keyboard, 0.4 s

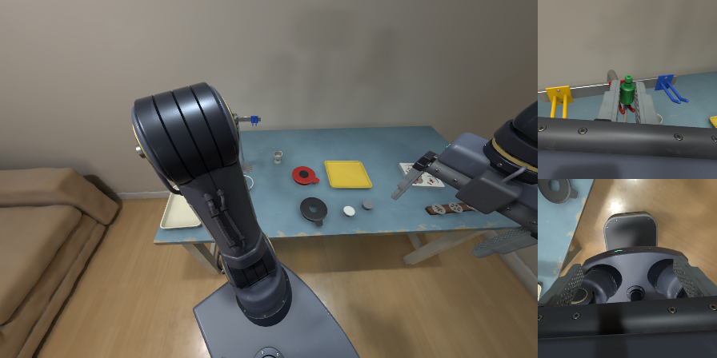R 263 253 134, 0 100 0, 60 0 -80, 110. L -137 368 603, 26 22 94, 96 -1 -27, 17. Camera 746, 0 76 64, 100 0 0

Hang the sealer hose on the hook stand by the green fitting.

L> a1 f6 w14 x17
